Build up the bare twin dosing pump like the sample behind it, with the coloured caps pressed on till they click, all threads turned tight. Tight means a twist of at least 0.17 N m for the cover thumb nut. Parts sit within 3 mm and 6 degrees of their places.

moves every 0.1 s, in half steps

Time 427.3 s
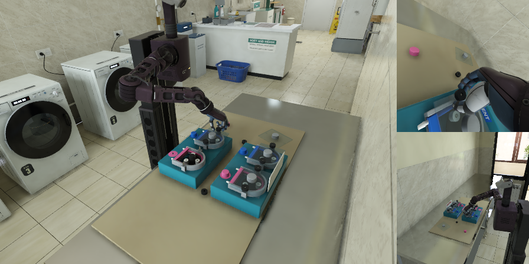C533 R520643482499600500600501508028t512519604i520559605m505560606r492533555l482532550e433585470

R502498501499406498500
R503498503502406499500i500495500m500494500
R502498506502434499500t500503501i500499500m500499500e532518496
R499498504502468499500t500504499i499497499m500497498
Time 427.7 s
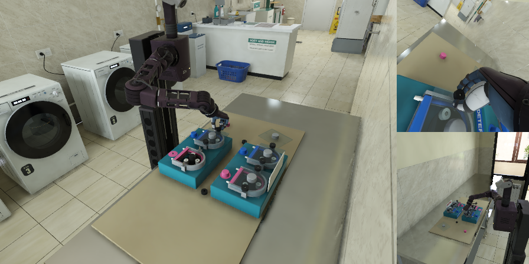C533 R520643482500600500578500563020t513522605i520555605m505554606r492533555l482532550e438589469

R499498504t500515496i499493498m500493497r500501498l501501498
R501500504500502500500t501522492i498489496m500489495r500500497
R501500502498528501500t501519493i499491497
R501500502498558501500t501520493i499490497m499489496r500500498l500500498
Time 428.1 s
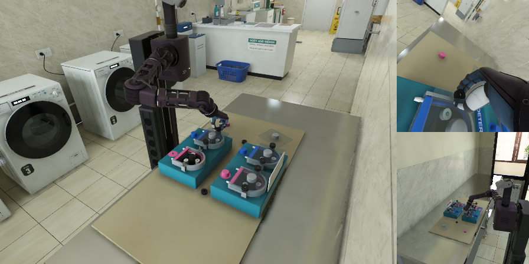C533 R520643482500600500584500554017t513524604i520553605m506554605r492533553l482533548e438588469

R501500502498576501500r500500498
R501500502500580500500t503521493m499487495r500500498l500500498
R500500500500580500500t506521493r500500498l500500498
R500500500500580500500t508523492m499486494r500500498
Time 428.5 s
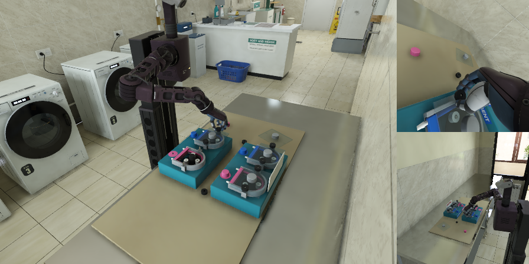C533 R520643482499600500600501503016t508525604i521551605m506555606r492533550l482533545e433584470

R500500500500582500500t509525490i497491496m499484492r500500498l500501498
R500498500499578498500t510527489i497489496m499483492r499501498
R502498499499554498500t511527489
Rt513526489m498482492l500501499
